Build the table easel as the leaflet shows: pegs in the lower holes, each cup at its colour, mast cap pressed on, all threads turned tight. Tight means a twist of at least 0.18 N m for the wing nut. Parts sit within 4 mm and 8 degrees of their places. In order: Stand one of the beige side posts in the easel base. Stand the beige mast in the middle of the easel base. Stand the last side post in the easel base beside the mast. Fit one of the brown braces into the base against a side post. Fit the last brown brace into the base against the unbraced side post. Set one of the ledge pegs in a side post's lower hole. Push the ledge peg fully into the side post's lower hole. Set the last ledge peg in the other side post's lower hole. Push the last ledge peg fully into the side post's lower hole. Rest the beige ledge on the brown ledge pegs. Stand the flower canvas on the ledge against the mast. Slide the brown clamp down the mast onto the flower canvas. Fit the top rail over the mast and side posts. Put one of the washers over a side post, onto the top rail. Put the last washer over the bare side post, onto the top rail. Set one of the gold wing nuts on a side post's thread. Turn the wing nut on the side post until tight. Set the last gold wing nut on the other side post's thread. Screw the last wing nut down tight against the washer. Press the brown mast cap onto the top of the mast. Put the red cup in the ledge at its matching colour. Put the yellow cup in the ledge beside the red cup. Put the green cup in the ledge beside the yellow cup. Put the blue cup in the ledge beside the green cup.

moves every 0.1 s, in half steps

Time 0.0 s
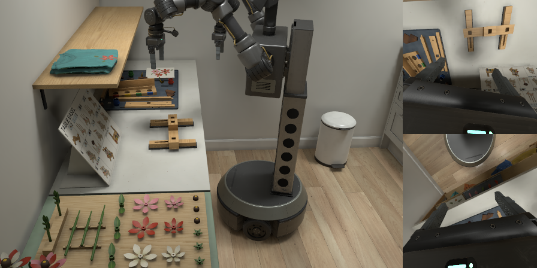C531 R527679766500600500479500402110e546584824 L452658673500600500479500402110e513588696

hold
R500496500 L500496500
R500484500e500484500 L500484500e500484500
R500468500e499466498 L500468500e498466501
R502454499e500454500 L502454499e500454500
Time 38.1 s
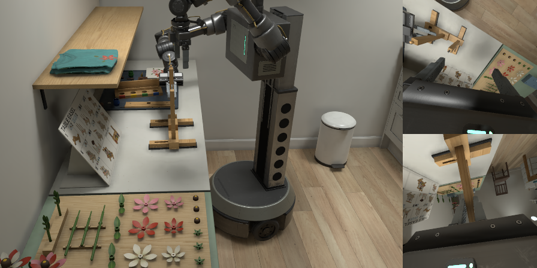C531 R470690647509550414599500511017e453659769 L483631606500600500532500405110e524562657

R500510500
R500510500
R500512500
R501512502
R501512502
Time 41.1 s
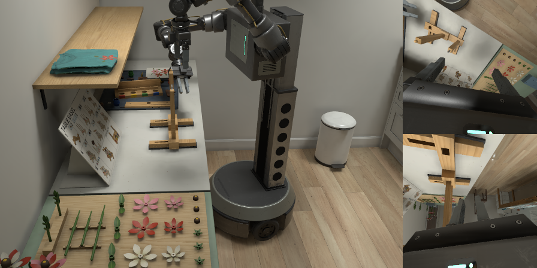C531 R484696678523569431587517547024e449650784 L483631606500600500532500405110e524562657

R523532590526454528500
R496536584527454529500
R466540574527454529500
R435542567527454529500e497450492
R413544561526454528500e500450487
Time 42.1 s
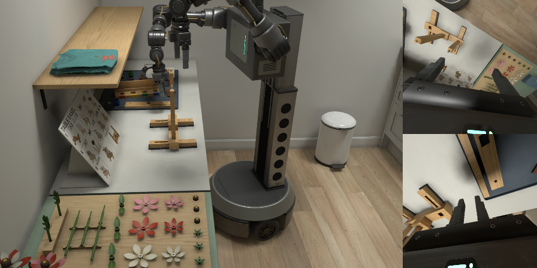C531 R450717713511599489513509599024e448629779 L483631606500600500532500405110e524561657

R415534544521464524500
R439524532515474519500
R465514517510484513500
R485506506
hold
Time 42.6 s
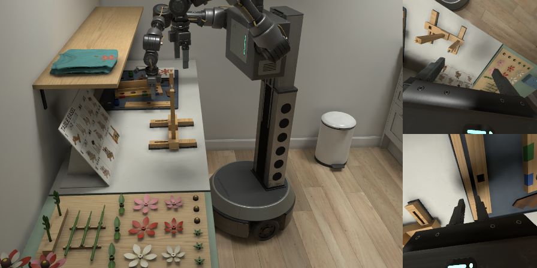C531 R439721719500600500495500600024e449628774 L483631606500600500532500405110e524561657

hold
R500506500500500500497
R500510500
R503518500
R503526500498500501500
R502534499
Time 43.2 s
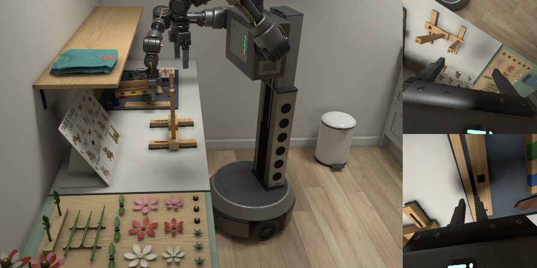C531 R439725719500600500495500600021e449630773 L483631606500600500532500405110e524561657

R502538499
R502536499
R500528500
R500520500
R500514500
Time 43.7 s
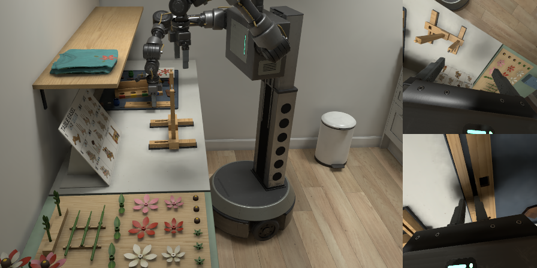C531 R439733719500600500495500600021e449636772 L483631606500600500532500405110e524561657

R500510500
hold
R500502500
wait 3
R501500502500500500487
hold
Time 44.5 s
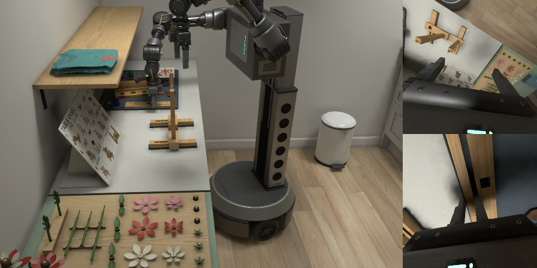C531 R439735719500600499495501600021e449637772 L483631606500600500532500405110e524561657

hold
R500500500
hold
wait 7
R501492502
R501482502
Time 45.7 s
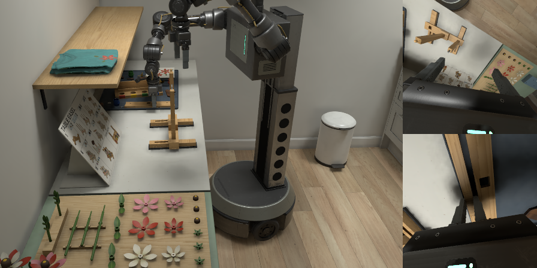C531 R439734719500600499495501600017e449637772 L483631606500600500532500405110e524561657

R500466500e500470503
R499452498
R500438497500498503500
R502432496496496505500
R506436491490490507500
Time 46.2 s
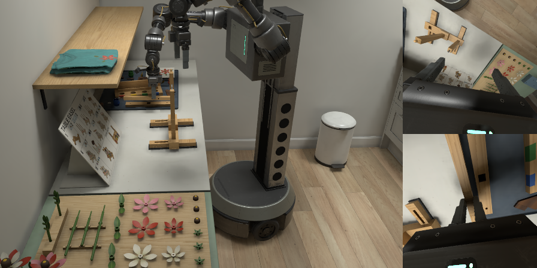C531 R439720718497600497493502600017e449627775 L483631606500600500532500405110e524562657

R508442481484484512500
R509448473477476520500
R513452465469472526500
R517456462466468528500
R518456461465468529500
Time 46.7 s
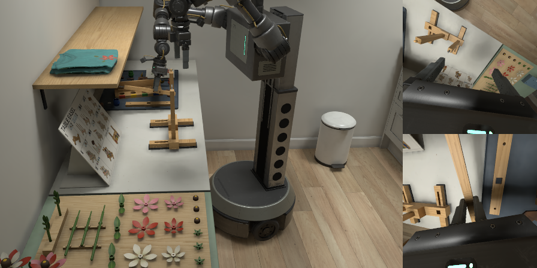C531 R443707710480594471467521592017e449621786 L483631606500600500532500405110e524562656

R518456461465466529500
R520456460465466529500e501512557
R520454460465466529500
R521454459463466531500
R524462459463466528500
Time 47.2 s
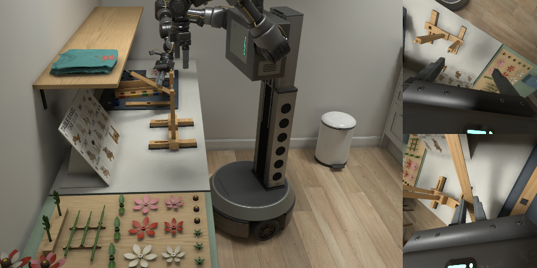C531 R448695699472572436434534567017e449626799 L483631606500600500532500405110e524562656

R527468459463466528500
R527478457462466529500
R529486455463466531500
R532498456463466531500
R533504455463466531500e524610515
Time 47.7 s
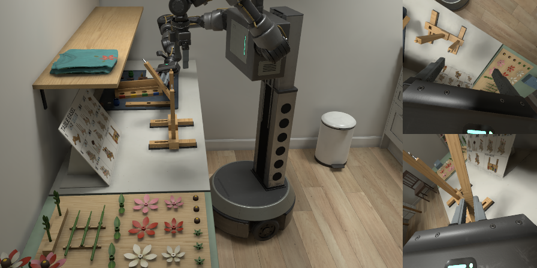C531 R456691688481540410410528532017e452650811 L483631606500600500532500405110e524562656

R533510455463466531500e524600502
R536512455463466531500e522586489
R537516457462466529500
R537514459463466528500
R532516466471472525500
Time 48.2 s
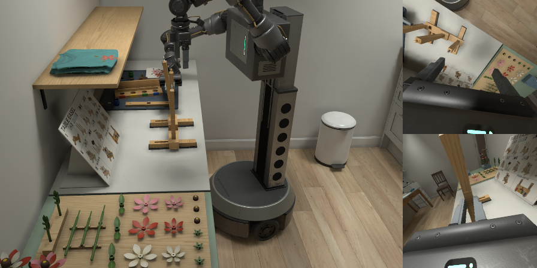C531 R465694676503507400400507497017e457671807 L483631606500600500532500405110e524562656

R523520475479480519500
R515520486487490510500
R506516495495496504500
R502508499
hold
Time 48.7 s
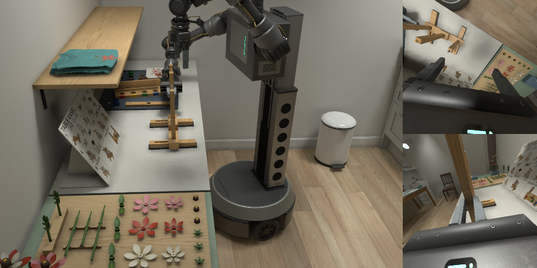C531 R467698674510500401401500490017e459677803 L483631606500600500532500405110e524562656

hold
R500500500
R502504499
R502510499
R502512499
R500510500
